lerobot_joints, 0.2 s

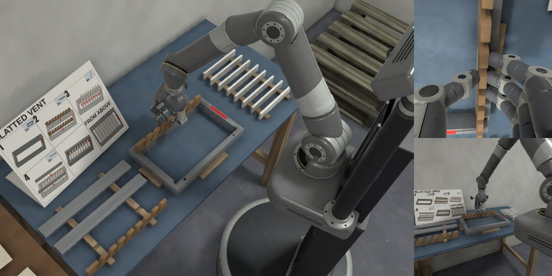R joints 11 30 14 111 -25 41 16, 592 0 79, 9 -1 -100, 96 -26 9, 6, tips 0 -15 175, 30 13 177, 0 13 177, -30 13 178. Torso joints 730. Camera 76 880 1392, 22 -54 -81, -89 -46 6
{"j1.pos": 11.5, "j2.pos": 30.4, "j3.pos": 14.3, "j4.pos": 110.6, "j5.pos": -24.5, "j6.pos": 41.0, "j7.pos": 16.0, "grip.pos": 4, "thumb_x.pos": 0.0, "thumb_y.pos": -15.5, "thumb_z.pos": 175.0, "index_x.pos": 30.3, "index_y.pos": 13.3, "index_z.pos": 177.5, "middle_x.pos": 0.0, "middle_y.pos": 13.4, "middle_z.pos": 177.5, "ring_x.pos": -30.3, "ring_y.pos": 13.5, "ring_z.pos": 177.6, "t1.pos": 729.7}

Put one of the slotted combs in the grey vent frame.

{"j1.pos": 11.0, "j2.pos": 31.2, "j3.pos": 13.9, "j4.pos": 110.8, "j5.pos": -24.7, "j6.pos": 39.9, "j7.pos": 16.9, "grip.pos": 0, "thumb_x.pos": 0.0, "thumb_y.pos": 12.5, "thumb_z.pos": 161.0, "index_x.pos": 30.3, "index_y.pos": -1.6, "index_z.pos": 170.9, "middle_x.pos": 0.0, "middle_y.pos": -1.5, "middle_z.pos": 170.9, "ring_x.pos": -30.3, "ring_y.pos": -1.5, "ring_z.pos": 171.0, "t1.pos": 729.7}
